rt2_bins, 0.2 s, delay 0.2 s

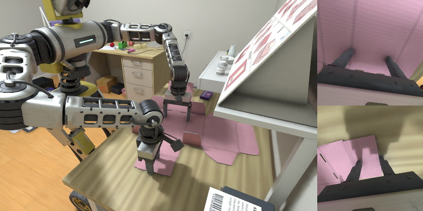R 500 -217 15, -1 7 -100, 8 -99 -7, 51. L 491 68 15, 1 -5 -100, -100 -9 0, 96. Base. Camera 666 -560 473, -33 79 -52, 92 38 -1

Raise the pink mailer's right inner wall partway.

0 127 133 142 130 128 127 139 128 128 128 128 128 128 33 128 128 128
